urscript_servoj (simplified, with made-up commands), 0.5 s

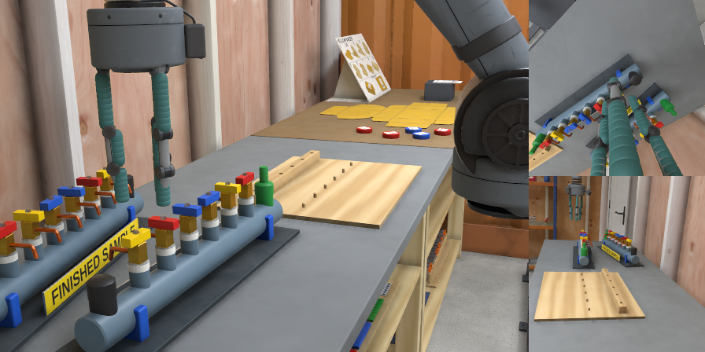R joints -33 27 24 84 -24 85 156, 573 125 202, 0 0 -100, -9 100 0, 44. Torso joints 731. Base. Camera 178 684 397, 39 -88 -27, -92 -40 -2
servoj([-0.5687, 0.4640, 0.4187, 1.4698, -0.4275, 1.4826, 2.7248])
rq_move(167)
set_torso([0.731])
set_base([0.000, 0.000, 0.0000])

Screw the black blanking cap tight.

halt
